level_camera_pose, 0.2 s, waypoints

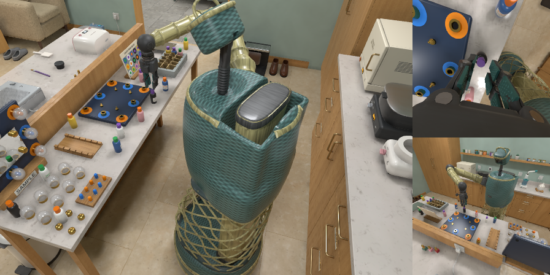R -276 888 1314, 0 100 0, 96 0 -28, 30. Base. Camera 1015, 2 70 71, 100 -2 0
R431722578500600500596500472030 B500500500

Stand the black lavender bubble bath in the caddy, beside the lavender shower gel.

R431722579499600500596501471030
